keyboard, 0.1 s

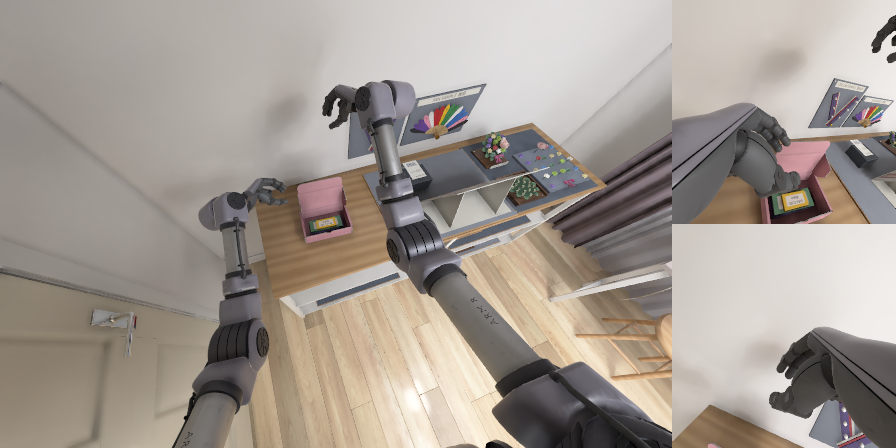R -18 422 592, -51 85 13, -32 -33 89, 28, tips 15 25 125, 22 68 125, 5 68 126, -11 40 66, -27 38 60. L -176 600 448, 76 62 21, 27 -1 -96, 38, tips 15 -21 124, 23 -73 125, 5 -73 125, -11 -40 66, -27 -38 60. Base. Camera 1722, 0 87 49, 100 0 0

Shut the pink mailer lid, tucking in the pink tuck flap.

R> x1 L> a1 w6 k1 q1 l1 z13 thumb 0 4 0 index 1 -3 0 middle 0 -4 0
